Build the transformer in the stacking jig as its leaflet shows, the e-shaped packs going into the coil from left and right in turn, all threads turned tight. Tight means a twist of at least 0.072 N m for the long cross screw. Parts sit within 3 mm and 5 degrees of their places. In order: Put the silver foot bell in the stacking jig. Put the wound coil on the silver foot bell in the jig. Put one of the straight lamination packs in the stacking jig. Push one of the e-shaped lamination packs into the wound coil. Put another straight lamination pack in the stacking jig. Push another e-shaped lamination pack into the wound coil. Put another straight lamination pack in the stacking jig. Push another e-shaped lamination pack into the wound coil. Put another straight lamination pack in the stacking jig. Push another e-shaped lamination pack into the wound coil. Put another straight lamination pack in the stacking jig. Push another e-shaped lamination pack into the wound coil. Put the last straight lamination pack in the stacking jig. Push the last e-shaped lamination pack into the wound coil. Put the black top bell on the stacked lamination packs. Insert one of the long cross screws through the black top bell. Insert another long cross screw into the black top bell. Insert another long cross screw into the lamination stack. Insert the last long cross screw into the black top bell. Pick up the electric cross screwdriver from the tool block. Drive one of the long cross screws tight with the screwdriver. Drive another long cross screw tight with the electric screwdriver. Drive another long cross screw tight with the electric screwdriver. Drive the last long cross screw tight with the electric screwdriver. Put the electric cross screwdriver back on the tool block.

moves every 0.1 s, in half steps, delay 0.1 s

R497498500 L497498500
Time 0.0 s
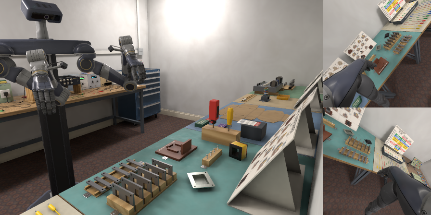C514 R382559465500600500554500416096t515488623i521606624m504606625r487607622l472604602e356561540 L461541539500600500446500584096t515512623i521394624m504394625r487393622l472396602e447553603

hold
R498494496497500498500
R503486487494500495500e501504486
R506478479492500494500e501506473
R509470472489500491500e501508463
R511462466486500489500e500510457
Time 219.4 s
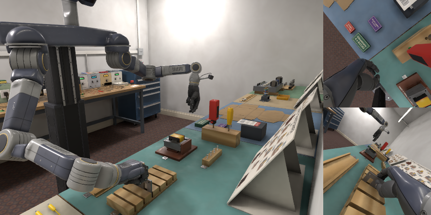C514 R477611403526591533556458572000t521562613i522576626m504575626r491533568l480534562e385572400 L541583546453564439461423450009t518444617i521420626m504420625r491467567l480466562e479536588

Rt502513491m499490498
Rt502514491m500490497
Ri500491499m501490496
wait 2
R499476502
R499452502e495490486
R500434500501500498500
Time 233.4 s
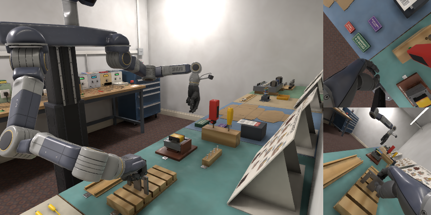C514 R476605399517594530544466583012t519556617i521583626m504583625r491533568l480534562e392568396 L541583547453564439461423450009t518444617i521420626m504420625r491467567l480466562e479536588

R497498500503504500500
hold
R496500499500502500500
R496500499501502498500
R497500500501504498500
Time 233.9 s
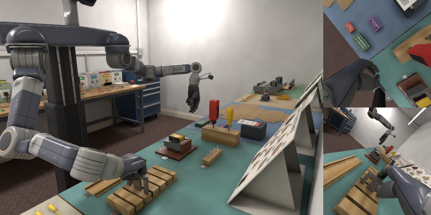C514 R475604399518593530546464581012t519556617i521583626m504583625r491533568l480534562e391569397 L541583547453564439461423450009t518444617i521420626m504420625r491467567l480466562e479536588

hold
R497498500501502498500
R496498499503502500500
R496498499503504500500
hold
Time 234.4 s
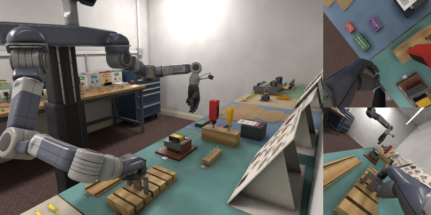C514 R475604399520593532548463579012t519556617i521583626m504583625r491533568l480534562e390570398 L541583547453564439461423450009t518444617i521420626m504420625r491467567l480466562e479536588

R496498502500502500500
R496500502501502498500
R497500500501504498500
hold
R497498500501502498500
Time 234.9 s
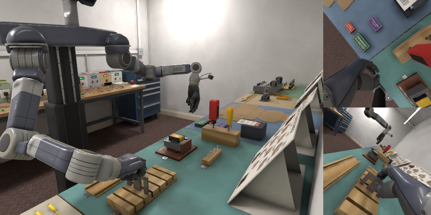C514 R475604399521592532550462578012t519556617i521583626m504583625r491533568l480534562e389571399 L541583547453564439461423450009t518444617i521420626m504420625r491467567l480466562e479536588

R497498500501502498500
R497500500501504498500
hold
hold
R497498500
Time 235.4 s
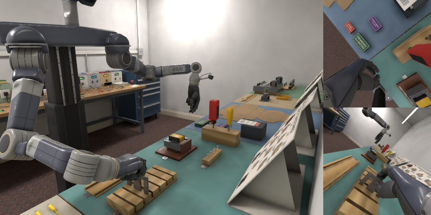C514 R475604399523592532552461576012t519556617i521583626m504583625r491533568l480534562e388572400 L541583547453564439461423450009t518444617i521420626m504420625r491467567l480466562e479536588

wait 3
R496500499502502501500
hold
R497498500501504498500
hold
R496500502501502498500
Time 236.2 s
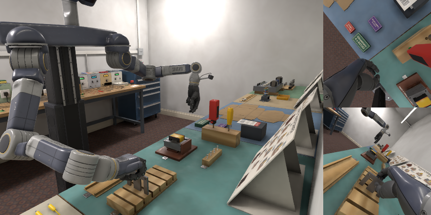C514 R475604399523592532553460575012t519556617i521583626m504583625r491533568l480534562e388572401 L541583547453564439461423450009t518444617i521420626m504420625r491467567l480466562e479536588

R497500500501502498500
R496498499501504498500
hold
R497498500503502500500
R497500500503502500500
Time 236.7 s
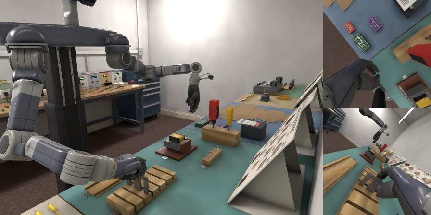C514 R475604400525591533555459573012t519556617i521583626m504583625r491533568l480534562e387573402 L541583547453564439461423450009t518444617i521420626m504420625r491467567l480466562e479536588

R497500500501502498500
hold
hold
Rt501507496i500493500m500493501
Ri500490501m500491501
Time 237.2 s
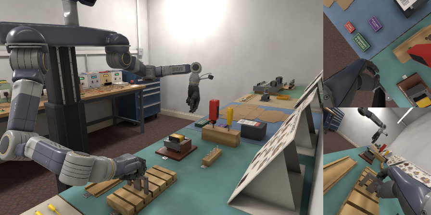C514 R475604400526591534555458572012t519556617i521583626m504583625r491533568l480534562e386574402 L541583547453564439461423450009t518444617i521420626m504420625r491467567l480466562e479536588

Ri500490500m500491500
Ri500490500
Rt501504497i500488499m500495499
Rt502506495i501487498m500494499
Rt502509493i500486497m501493499
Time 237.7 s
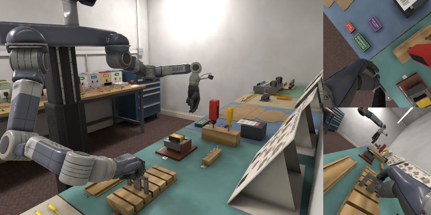C514 R475604400526591534555458572000t520560615i521573627m504574625r491533568l480534562e386574402 L541583547453564439461423450009t518444617i521420626m504420625r491467567l480466562e479536588

Rt503512491m501493499
Rt502514489m501493498
Rt502516489m500494498
hold
hold
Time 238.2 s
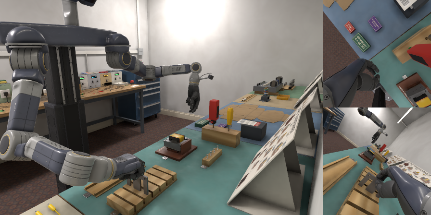C514 R475604400526591534555458572000t520561614i522572626m505573626r491533568l480534562e386574402 L541583547453564439461423450009t518444617i521420626m504420625r491467567l480466562e479536588

R497478500
R497452500
R497432500
R497422500500502500500e498486480
R498408509498510506500e496486479
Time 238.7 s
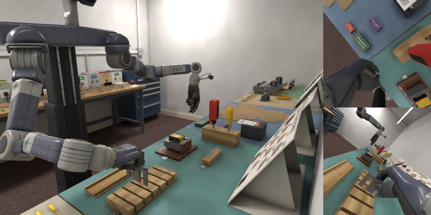C514 R475594400526591533556458572000t520561614i522573626m504573626r491533568l480534562e386573401 L541583546453564439461423450009t518444617i521420626m504420625r491467567l480466562e479536588

R500402520496522515500e497488485
R503424535493536525500e495496496
R506454545491548531500e496502502
R506474551490554533500
R508482549491554534500
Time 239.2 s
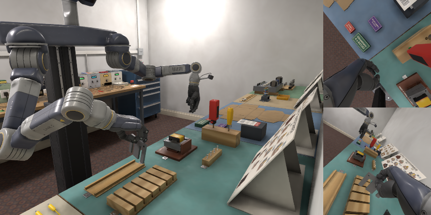C514 R476575407515597520582477553000t520561614i522573626m504573626r491533568l480534562e385571399 L541583547453564439461423450009t518444617i521420626m504420625r491467567l480466562e479536588

R509488550494554534500
R510490549496556535500
R510492549500556536500
R512494547504556534500
R513496545508558532500
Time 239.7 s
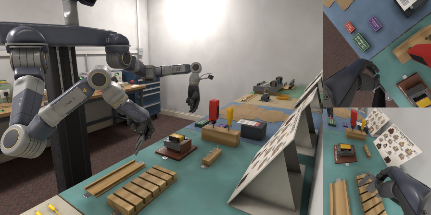C514 R478573420490598514599509505000t520561614i522573626m504573626r491533568l480534562e395567396 L541583546453564439461423450009t518444617i521420626m504420625r491467567l480466562e479536588

R514496544511558531500
R514498544515558529500
R514500544518558526500
R512504543519558525500e546488518
R512506543521558522500e535480504
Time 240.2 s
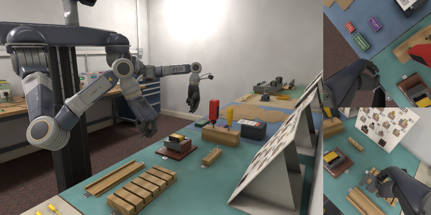C514 R482573435476589539579541454000t520561614i522573626m504573626r491533568l480534562e415562400 L541583547453564439461423450009t518444617i521420626m504420625r491467567l480466562e479536588

R514506541524558518500e523476493
R513506538523558516500e515476487
R512510537526560512500e507484488
R512512537528560509500e499506504
R511514539528560506500e492528524
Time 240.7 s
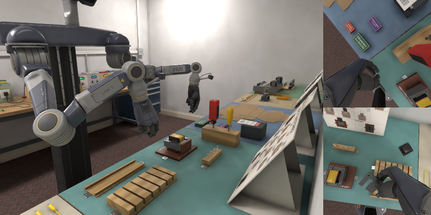C514 R487575446491576565543561434000t520561614i522573626m504573626r491533568l480534562e418558398 L541583546453564439461423450009t518444617i521420626m504420625r491467567l480466562e479536588

R509516540530558503500e486540535
R509518540530558501500e475546539
R509522540532558497500e467550543
R508526542533556493500e456552547
R508530542532554492500e448558561
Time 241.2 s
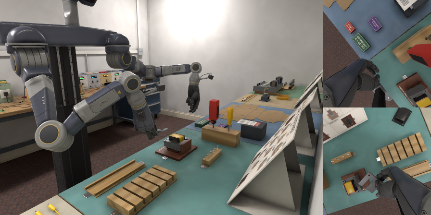C514 R492580458530554578507581441000t520562614i522573626m504573626r491533568l480534562e413568407 L541583547453564439461423450009t518444617i521420626m504420625r491467567l480466562e479536588

R510536543530550491500e444554568
R511548544527544491500
R515554537518530494500
R514556528510514497500
R512550517504506498500
